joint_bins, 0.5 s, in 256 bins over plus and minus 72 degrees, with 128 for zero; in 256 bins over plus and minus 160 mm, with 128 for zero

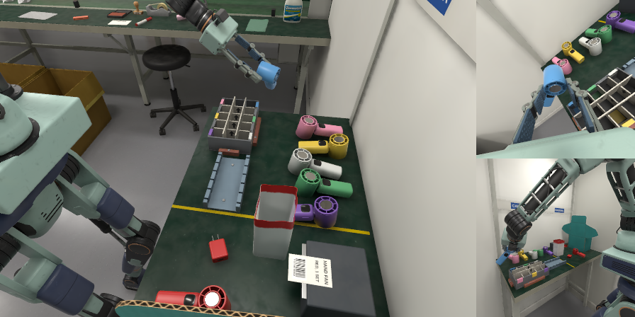R joints -86 50 -29 94 -53 37 -42, 475 458 978, 79 -10 -61, -31 -92 -25, 49. Torso joints 397. Base. Camera 555 -301 1362, -14 70 -71, 98 18 -1

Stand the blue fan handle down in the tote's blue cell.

119 132 134 127 116 156 74 74 128 128 128 128
